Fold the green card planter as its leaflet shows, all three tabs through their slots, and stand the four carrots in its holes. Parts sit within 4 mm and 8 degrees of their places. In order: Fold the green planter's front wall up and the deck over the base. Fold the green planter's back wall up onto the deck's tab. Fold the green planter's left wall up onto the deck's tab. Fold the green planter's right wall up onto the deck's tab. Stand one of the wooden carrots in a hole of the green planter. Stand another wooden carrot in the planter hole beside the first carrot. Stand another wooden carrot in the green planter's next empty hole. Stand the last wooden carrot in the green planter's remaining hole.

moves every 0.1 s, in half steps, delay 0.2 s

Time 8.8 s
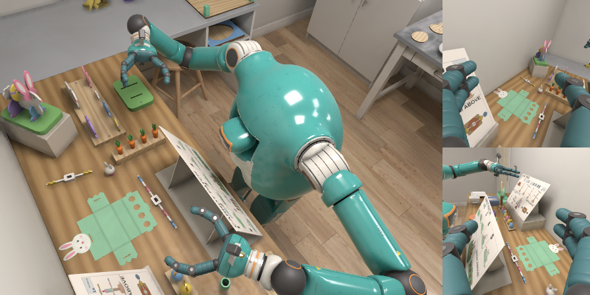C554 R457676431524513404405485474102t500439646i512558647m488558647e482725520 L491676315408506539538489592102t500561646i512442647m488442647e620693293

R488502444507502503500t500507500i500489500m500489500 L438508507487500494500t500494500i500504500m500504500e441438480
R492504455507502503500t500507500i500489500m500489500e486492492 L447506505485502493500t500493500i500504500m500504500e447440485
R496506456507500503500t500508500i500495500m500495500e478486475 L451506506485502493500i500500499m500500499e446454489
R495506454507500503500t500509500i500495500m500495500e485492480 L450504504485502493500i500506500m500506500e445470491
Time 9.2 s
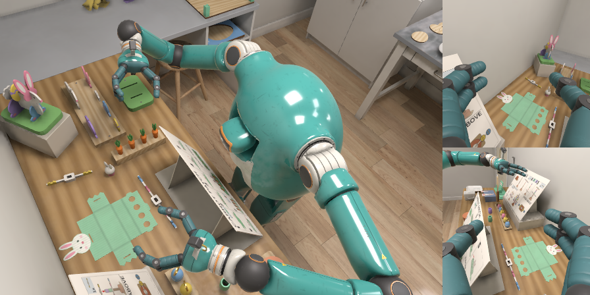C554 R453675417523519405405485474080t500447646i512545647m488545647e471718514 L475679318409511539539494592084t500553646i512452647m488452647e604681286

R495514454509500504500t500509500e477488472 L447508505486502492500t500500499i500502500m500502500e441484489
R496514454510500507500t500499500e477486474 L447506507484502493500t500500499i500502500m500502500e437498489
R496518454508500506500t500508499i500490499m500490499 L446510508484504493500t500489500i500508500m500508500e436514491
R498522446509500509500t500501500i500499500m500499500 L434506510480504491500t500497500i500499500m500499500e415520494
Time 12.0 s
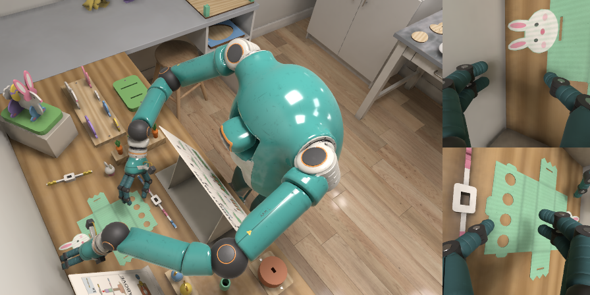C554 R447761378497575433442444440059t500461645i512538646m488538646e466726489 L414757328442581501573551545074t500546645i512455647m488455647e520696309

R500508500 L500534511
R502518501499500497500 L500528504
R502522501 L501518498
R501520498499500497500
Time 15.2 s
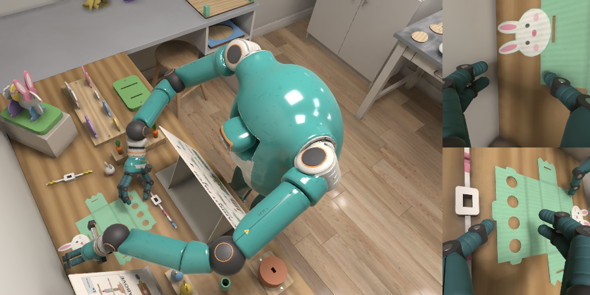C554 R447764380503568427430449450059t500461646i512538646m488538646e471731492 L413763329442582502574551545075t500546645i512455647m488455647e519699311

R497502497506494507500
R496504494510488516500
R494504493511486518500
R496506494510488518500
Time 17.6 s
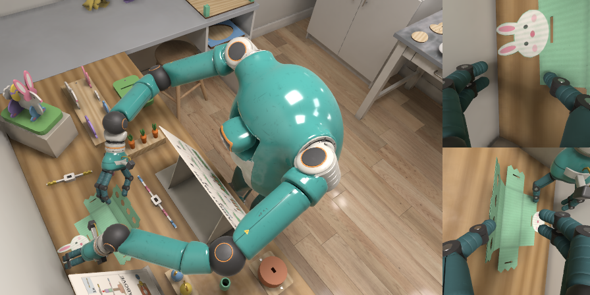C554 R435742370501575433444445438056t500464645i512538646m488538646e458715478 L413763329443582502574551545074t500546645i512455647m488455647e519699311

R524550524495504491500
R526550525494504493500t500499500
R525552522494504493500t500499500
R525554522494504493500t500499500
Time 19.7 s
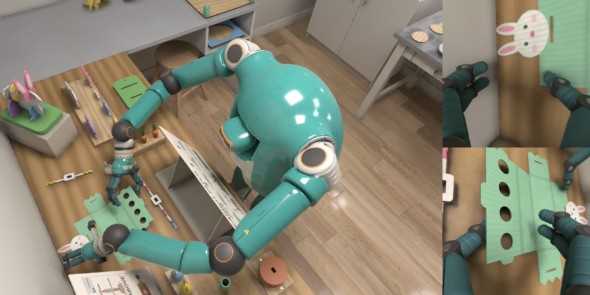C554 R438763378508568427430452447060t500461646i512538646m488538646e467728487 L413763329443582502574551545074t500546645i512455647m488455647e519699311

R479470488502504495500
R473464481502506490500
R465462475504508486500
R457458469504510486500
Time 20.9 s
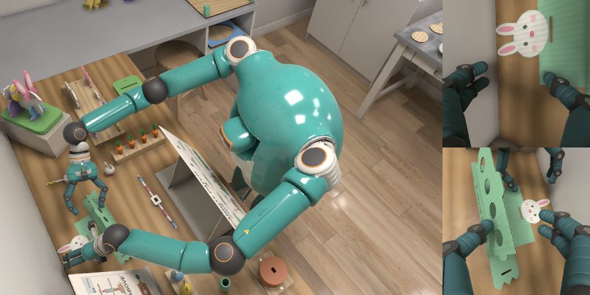C554 R413747360515571431412478458061t500460646i512538646m488538646e457708455 L413763329443582502574551545074t500546646i512455647m488455647e519699311

R546502538495490515500t500502500e498542591
R553508539494490517500
R555518538495488515500 Lt500508499
R554524535495488515500
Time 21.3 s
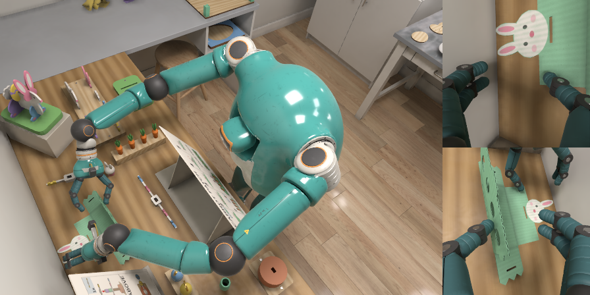C554 R419747365513571430416470454059t500461645i512538646m488538646e457711462 L413763329443582502574551545074t500546646i512455647m488455647e519699311

R555534534493488515500t500499500 L502502501
R558540533494490513500 L502488501
R559542531496490514500 L505474504499502502500t500507500
R555544529496490514500 L508462506499504502500t500501501
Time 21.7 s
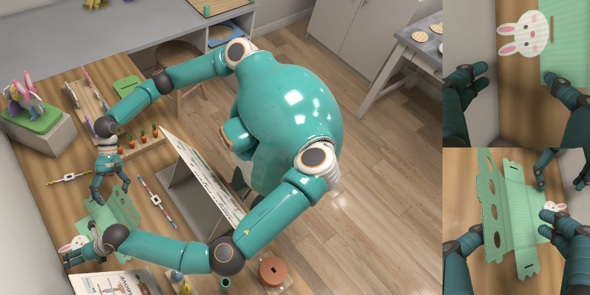C554 R431753373510569428424459450059t500462645i512538646m488538646e461720478 L414763329443582502574550545076t500548645i512455647m488455647e519699311

R546544525497492512500 L520466514503510503500t500495501
R535538520499494508500 L531478525506520505500
R521524512500496504500 L536492532508526506500t500495500
R507512503499498502500 L537498534507528508500
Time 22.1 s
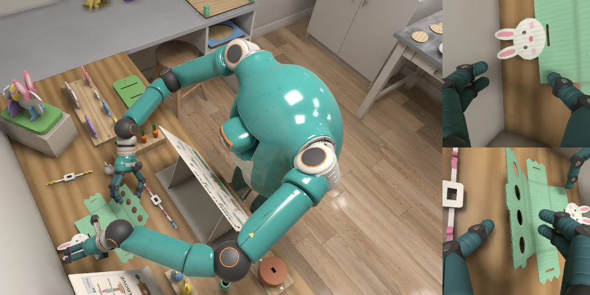C554 R442762379508568427432450447059t500461645i512538646m488538646e467727489 L417755332441581506575552541078t500550646i512455647m488455647e521696307

L539506535507528508500
L537512534507528508500
R500500500 L532518527508526506500
L525524522508522506500
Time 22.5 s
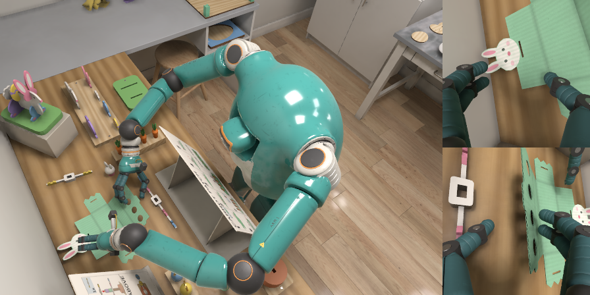C554 R444764380508568427433449446059t500461645i512538646m488538646e469729491 L425755340440577523579554528075t500547646i512455647m488455647e529697300

L514518513505514504500
L506510505
L500502500
hold
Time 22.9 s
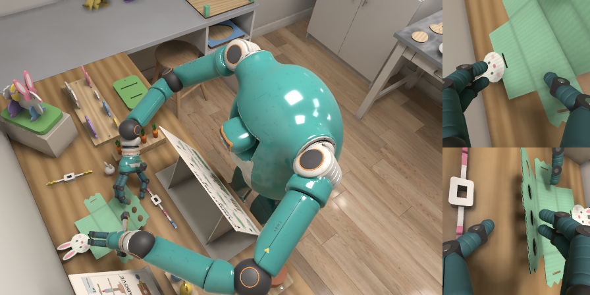C554 R444764380508568427433449446059t500461645i512538646m488538646e469729491 L429758344441573534580556519075t500547646i512455647m488455647e534701298

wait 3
R500502500
hold
hold
R502502501 L486500487497488497500
L472498474494474493500
L466498469493468490500
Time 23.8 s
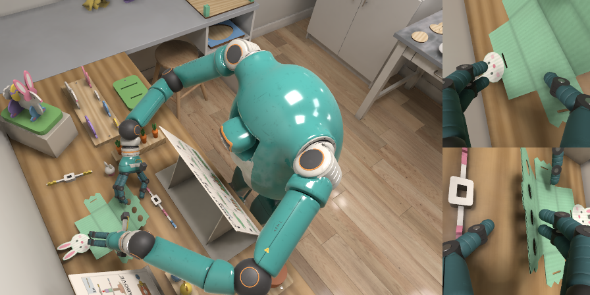C554 R444764380508568427433449446059t500461645i512538646m488538646e469729491 L429759344441573534580556519075t500547646i512455647m488455647e534701298

L466498469493468492500
L468496468493468492500
L468496468493468492500
L468496468493468492500
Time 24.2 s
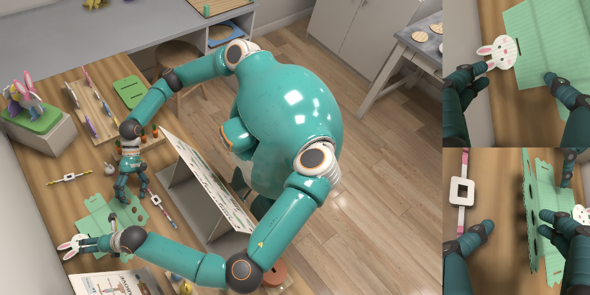C554 R444764380508568427433449446059t500461645i512538646m488538646e469729491 L423758337440578518578553533075t500547646i512455647m488455647e528699302

L470500473494470493500
L481512483495482496500
R497500501 L494526493
R486504498501500498500 L501532498
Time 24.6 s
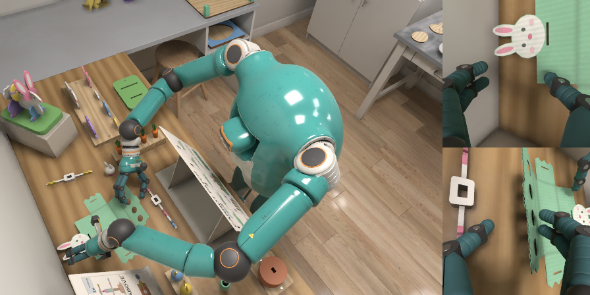C554 R444764380508568427433449446059t500461645i512538646m488538646e469729491 L416758330442582500571551548075t500547646i512455647m488455647e521697308

R474502495502500496500 L502530501
R473494492502500496500 L500520500
R475482491502500496500 L500512500
R478476490502500496500 Lt500502500
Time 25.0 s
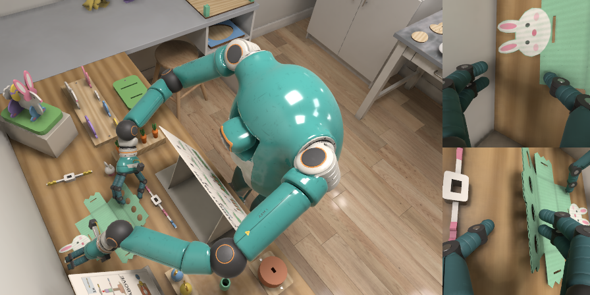C554 R441764380509568427432450446059t500461645i512538646m488538646e468728490 L415763330443582498570551550073t500545645i512455647m488455647e519699310

R479470488502500495500 Lt500503501
R476466485501504492500 Lt500504501
R473462481502506490500 Lt500505501
R465460475503508488500
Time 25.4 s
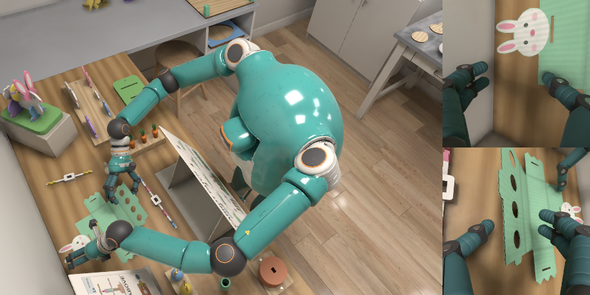C554 R437760378511569428431453445059t500461645i512538646m488538646e465725485 L415763330443582498571550550072t500544645i512455647m488455647e519699310

R457458469504510486500 Lt500506500
R450464464505512485500 Lt500506500
R446470460507512485500 Lt500507500
R442480458507512485500
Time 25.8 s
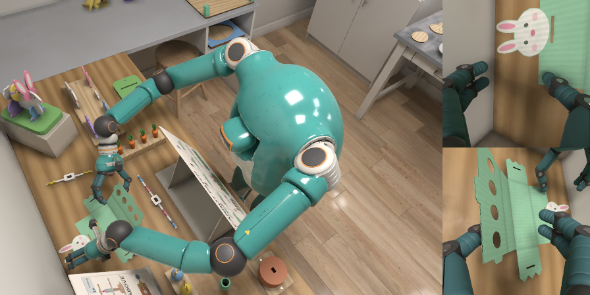C554 R429751373513569429424461448059t500461645i512538646m488538646e460719477 L415763330443582498571550550072t500544645i512455647m488455647e519699310

R442490458506512483500
R447500461505512485500 Lt500507501
R460506471505510489500
R495504498502502501500 Lt500508501
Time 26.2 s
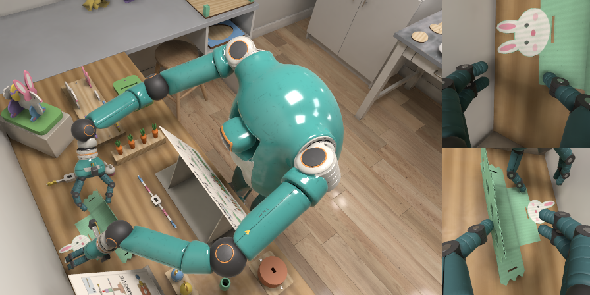C554 R418747364516571431416473453060t500461645i512538646m488538646e457710460 L415763330443582498571550550073t500545645i512455647m488455647e519699310

R529498524497494512500 Lt500508500
R547502541495490515500e498542596
R553506544493488516500e505538592
R553518539493488516500
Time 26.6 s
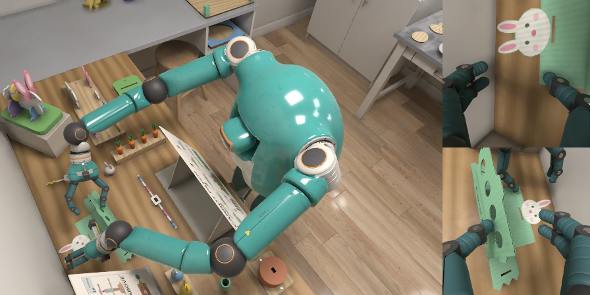C554 R416747363516571431415474454060t500461645i512538646m488538646e457709458 L415763330443582498571550550074t500546646i512455647m488455647e519699310

R552526536495488515500 Lt500509500
R554534535496490514500 L502502501
R555538534496490514500 L504490502
R556542532496490514500 L506476505
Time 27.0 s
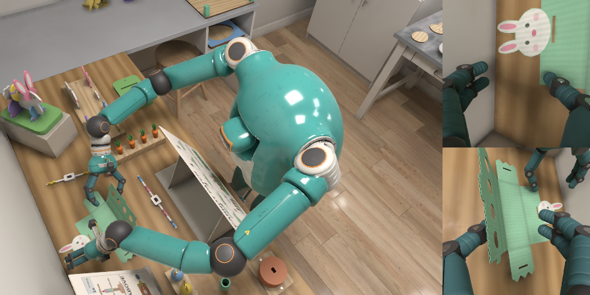C554 R428750372513570429423462449060t500461645i512538646m488538646e459718476 L415763330443582498571550550074t500546646i512455647m488455647e519699310

R552542530494490513500 L512462508501504503500t500502499
R543542526495492511500 L520466518505514504500t500495500
R532538521499494508500 L530478527506524507500t500494500
R518524513500496504500 L535492534507528508500t500495500
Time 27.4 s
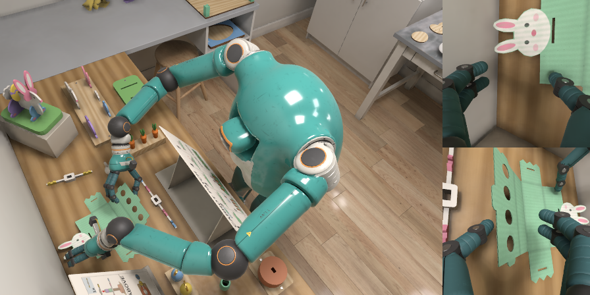C554 R440759379510568428431452445060t500461645i512538646m488538646e465725488 L416758331443582499571550549082t500554646i512455647m488455647e521697308

R507510503 L536498536507530508500t500497500
L534506537507530508500
L535512535507528508500
L530518531507526508500
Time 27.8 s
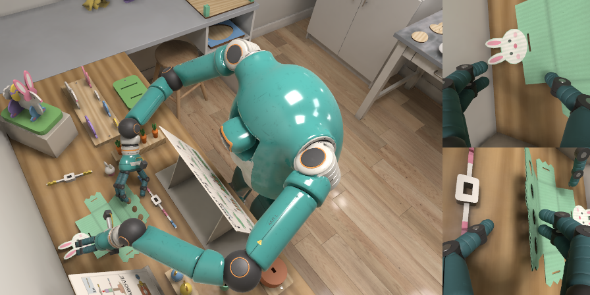C554 R444764382509568427435449444060t500461645i512538646m488538646e469728492 L424755338439578514577553537076t500548645i512455647m488455647e528696301

L522522523506522507500
L512518512505514504500
L505508504
hold
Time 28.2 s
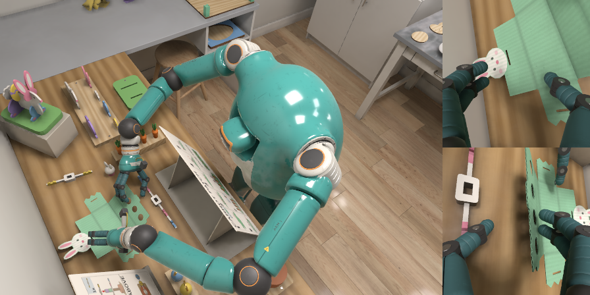C554 R444764382509568427435449444060t500461645i512538646m488538646e469728492 L430758344439574529579556525075t500547646i512455647m488455647e534699298

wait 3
L500502500
L501504503
hold
hold
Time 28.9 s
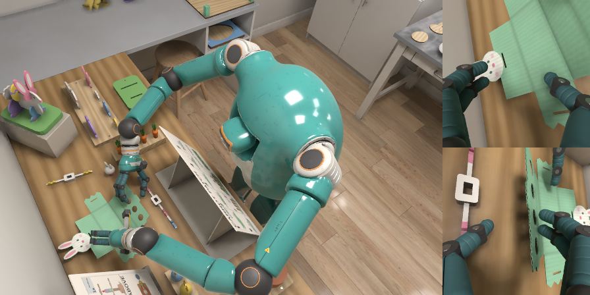C554 R444764381510568427435449444060t500461645i512538646m488538646e468728492 L431759345439573532579556524075t500547646i512455647m488455647e534700298

hold
L485498484497488497500
L471496472494476493500
L465496466493472492500
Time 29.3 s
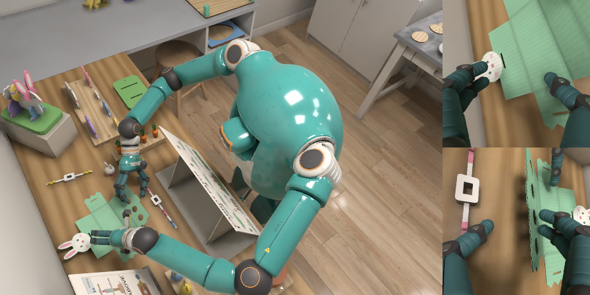C554 R444764381510568427435449444060t500461645i512538646m488538646e468728492 L430759345439573531579556524075t500547646i512455647m488455647e534700298

L465496466493472492500
L465496466493472492500
L467494465493472492500
L467496465491472491500
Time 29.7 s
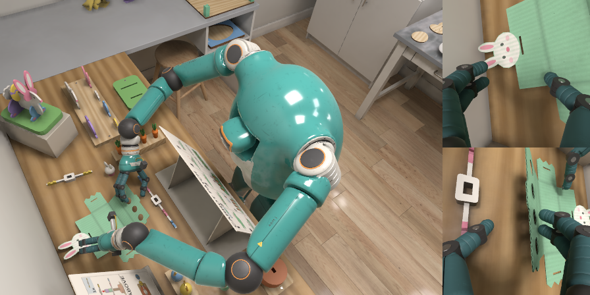C554 R444764382510568427435449444060t500461645i512538646m488538646e468728492 L423758337439578514576553538075t500547646i512455647m488455647e528699301

L467498470493472492500
L480512482495482496500
R498500499 L494526493
R487502494501500498500 L501532498
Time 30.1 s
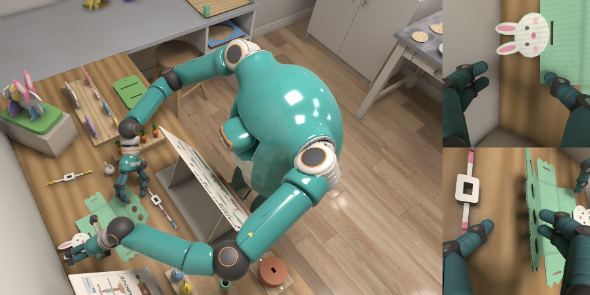C554 R444764382510568427435449444060t500461645i512538646m488538646e468728492 L416758330442582498570551550075t500547646i512455647m488455647e521697308

R475502491 L502528501
R472494489500502496500 L502520501
R474482490500504496500
R478474490502504496500
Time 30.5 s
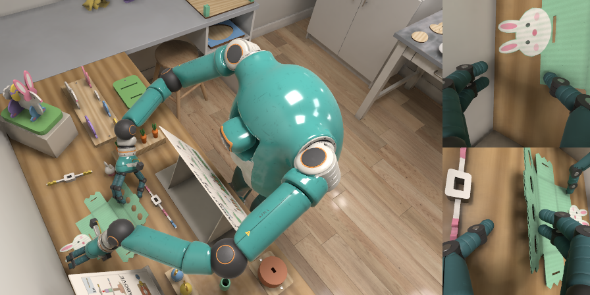C554 R441764380510568428434450444060t500461645i512538646m488538646e468728490 L416763330442582497570551550074t500546645i512455647m488455647e520699310

R480470491502502496500 Lt500503500
R478466486501504492500
R471462481502506490500 Lt500504501
R463460475503508488500 Lt500505501
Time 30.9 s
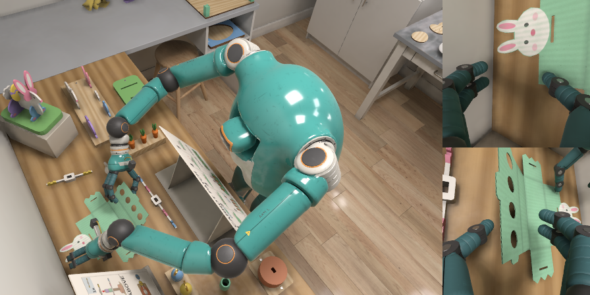C554 R436759378511568428431453445060t500461645i512538646m488538646e465725487 L416763330443582498570550550072t500544645i512455647m488455647e520699310

R457458469504510486500
R451464463505512485500 Lt500506501
R446470460507512484500
R444480459507512484500 Lt500506500
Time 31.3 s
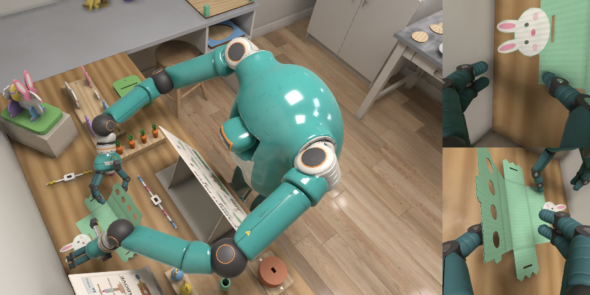C554 R428750372513569429423462448060t500461645i512538646m488538646e460719478 L416763330443582498570550550073t500544645i512455647m488455647e520699310

R443490457505512485500 Lt500506500
R447500461507512485500
R460504471505510489500 Lt500507500
R496502498500502500500
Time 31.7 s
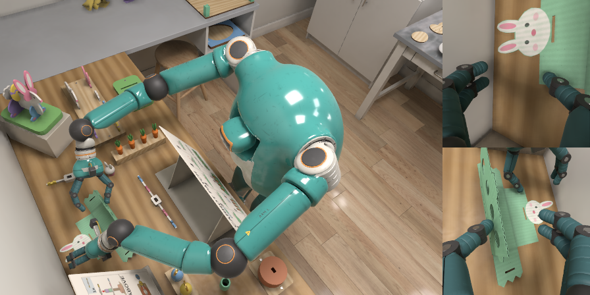C554 R417747363517570431415474454060t500461645i512538646m488538646e457711461 L416763330443582498570550550073t500545646i512455647m488455647e520699310

R532498527497494512500
R549502542494490517500e501540595 Lt500507500
R554508542493488516500e506534588
R553520539493488515500
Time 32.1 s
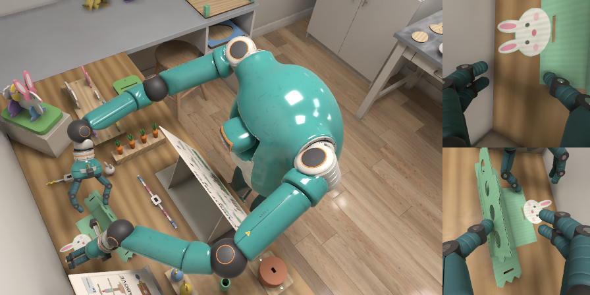C554 R418747365515571431416472453060t500461645i512538646m488538646e457710460 L416763330443582498570550550074t500546645i512455647m488455647e520699310

R551528538495488515500 L500510500t500507500
R552534535495488515500 L500500500
R556538532496490514500 L502486501t500508500
R556544532496490514500 L506472505499502502500
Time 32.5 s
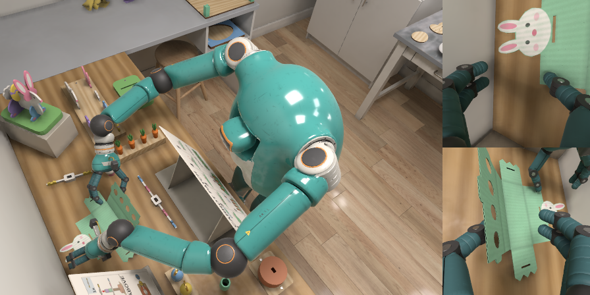C554 R430751374512569429424460448060t500461645i512538646m488538646e459717477 L416763330443582498570550550074t500546645i512455647m488455647e520699310

R551544532494490513500 L514460508501506503500t500501500
R543542526496492509500 L522468519503514503500t500495500
R530536520499494508500 L529480528506524507500t500494500
R519522511 L535492535507528508500
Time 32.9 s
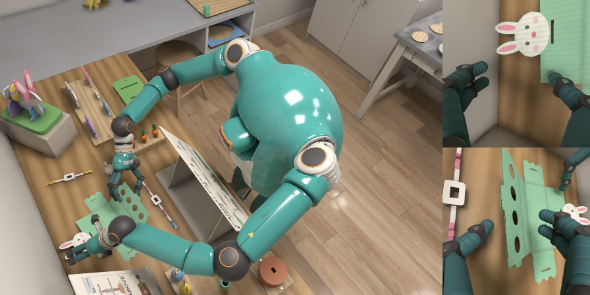C554 R441760380510568427433451445060t500461645i512538646m488538646e466725489 L418757331442581500571551548081t500552645i512455647m488455647e521697307

R507508503 L536500536507530508500
L536506536507530508500
L535514535507528508500
L528518530507526508500
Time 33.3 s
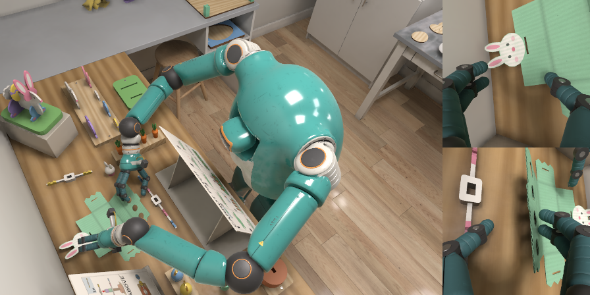C554 R445764382510568427435449444060t500461645i512538646m488538646e469728493 L425755339439577516577554535075t500547645i512455647m488455647e528696301

L521524521506522505500
L512518512503514503500
hold
hold
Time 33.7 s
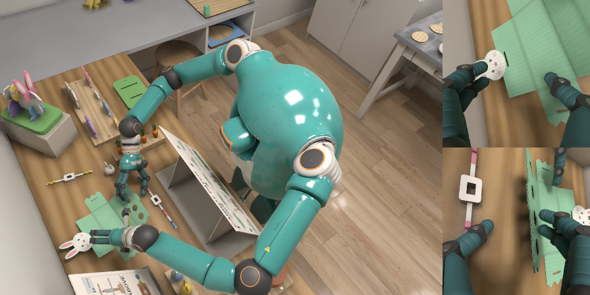C554 R445764382510568427435449444060t500461645i512538646m488538646e468728493 L431759345439573530579556524075t500547645i512455647m488455647e534699298

hold
Le496490498
Le492476499
Le487464499
Le487460501
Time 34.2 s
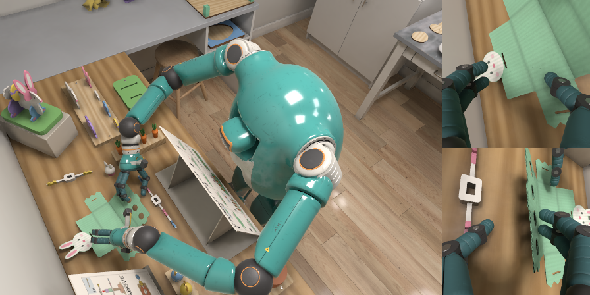C554 R445764382510568427435449444060t500461645i512538646m488538646e468728493 L431759346439573531579556523075t500547645i512455647m488455647e534699298

Le486462502
hold
L500500500e494488499
Le496494500
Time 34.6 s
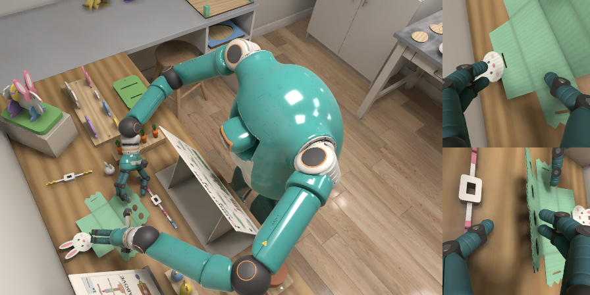C554 R445764382510568427435449444060t500461645i512538646m488538646e469727493 L431759346439573531579556523075t500547645i512455647m488455647e531691298

hold
hold
hold
R495502498497500501500 L493500490506486496500
